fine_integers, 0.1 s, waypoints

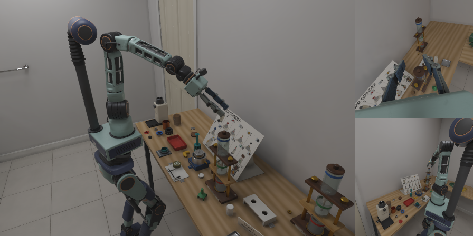R 289 -521 1265, 36 -69 -63, -89 -46 -1, 60. Base. Camera -437 -1153 1737, 53 70 -47, 78 -62 -5
28899,-52093,126470,21292,-13024,10165,5979,0,0,0

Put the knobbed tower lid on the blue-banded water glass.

done
